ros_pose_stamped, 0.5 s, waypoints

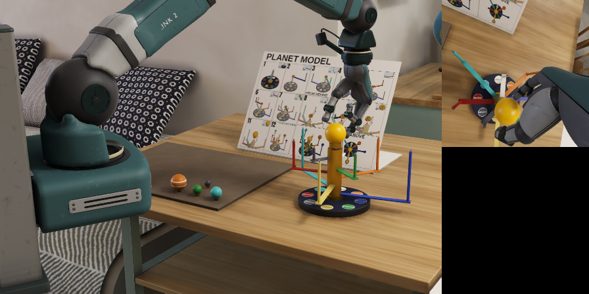R 634 119 1005, -60 -3 -80, 80 4 -60, 37, tips 15 11 124, 15 83 126, 6 44 74. Base. Camera -169 -1032 1372, 40 87 -29, 91 -42 -3
pose: {position: {x: 0.6345, y: 0.1187, z: 1.0050}, orientation: {x: -0.651, y: -0.689, z: 0.232, w: 0.219}}
gripper: {position: 0.0371}
thumb: {thumb_x: 0.0152, thumb_y: 0.0111, thumb_z: 0.1242}
index: {index_x: 0.0148, index_y: 0.0825, index_z: 0.1257}
middle: {middle_x: 0.0063, middle_y: 0.0438, middle_z: 0.0740}
base: {forward: 0.0000, left: 0.0000, turn_left: 0.000}

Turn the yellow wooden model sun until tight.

pose: {position: {x: 0.6304, y: 0.1243, z: 1.0051}, orientation: {x: -0.174, y: -0.932, z: 0.312, w: 0.059}}
gripper: {position: 0.0370}
thumb: {thumb_x: 0.0152, thumb_y: 0.0109, thumb_z: 0.1242}
index: {index_x: 0.0149, index_y: 0.0825, index_z: 0.1257}
middle: {middle_x: 0.0063, middle_y: 0.0438, middle_z: 0.0742}
